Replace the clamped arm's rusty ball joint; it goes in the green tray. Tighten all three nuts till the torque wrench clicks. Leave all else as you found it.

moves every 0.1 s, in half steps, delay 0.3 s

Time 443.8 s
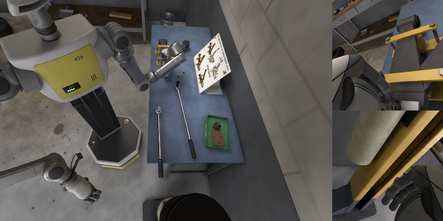C560 R427723266500600500576500435043t514521634i525581635m507580636r489581631e327646255 L516734505501600501554500416000t519448629i526435636m507436635r489457571e467717431

L501514501500608500500t498498500m500505498r500500497e347482573
L501512501500608500500t498500501i499510497m500503499r500500497e320448630
L500514500499608501500t498500501i499509497r500500497e322414657
L497514500497608503500t498500501r500499497e358402639
L496514499496608502500t498501501i498508498m500502500r500499497
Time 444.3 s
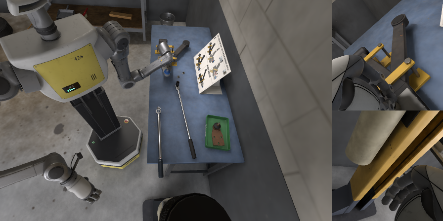C560 R427723266500600500576500435043t514521634i525581635m507580636r489581631e327647255 L516734506501600501467502406000t520447628i525437635m506440633r489456566e432714447

L497514497496608502500t498503502i498508498r500499497
L497514497499606501500t498504503e454392613
L496514499499606501500t497506503i499507497m500502499r500499498e484384617
L494516500499606501500t497508504i499507498m500501500e513396606
L494516500497606503500t497509504i499505498r500498499e543448568
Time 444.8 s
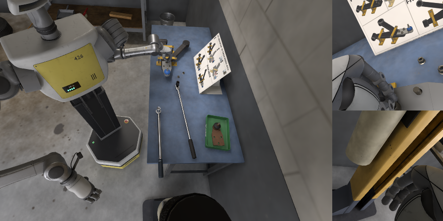C560 R427723266500600500576500435043t514521634i525581635m507580636r489581631e327646255 L517734506500600501404500473000t520446628i526437636m506440634r489455562e408688481

L494516500497608503500t497510504m501500500e569502532
L496514499499602501500t497511505r500500501e576508527
L494514497499566501500t497512505i499505499
L493514499499528501500t497511504m500501500r500501502
Lt497510504i499504499
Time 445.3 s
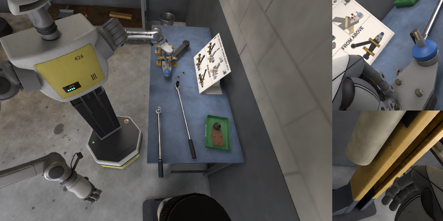C560 R427723266500600500576500435043t514521634i525581635m507580636r489581631e327646255 L517734506501600501421500561000t520446628i526437636m507439634r489453560e419676498

L492514503500500503500t498509504i499504499
L492514503500502503500
L492514503500522503500t497510504
L492516503500546503500r500500501
L492516503502570504500t497511504i500503499r500501502
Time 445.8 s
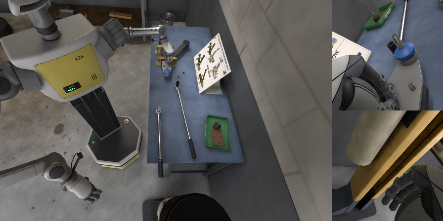C560 R427723266500600500576500435043t514521634i525581635m507580636r489581631e327646255 L518734506501600500435501576000t519447629i526438636m507439635r489454562e422674500

L492516503501576501500
L493514504501552501500t497512505r500501502
L492514506500522503500t497511505
Li499503499
hold
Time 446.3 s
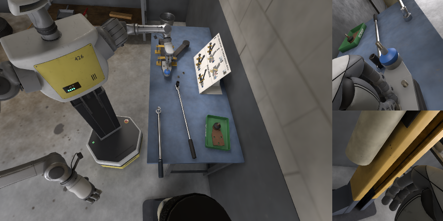C560 R427723266500600500576500435043t514521634i525581635m507580636r489581631e327646255 L518734505501600500477501597000t519448629i526438636m507439635r489455564e435669506

L492516506
Lt497513504i500500499m500498500r500500502
L492516506501496501500t496518505i500495500m500494501r500501504
L492516506501488501500t496521505i500492500m500491501r500501506
L492516506501474501500t496523505i500492500
L490516507501442501500t495526506
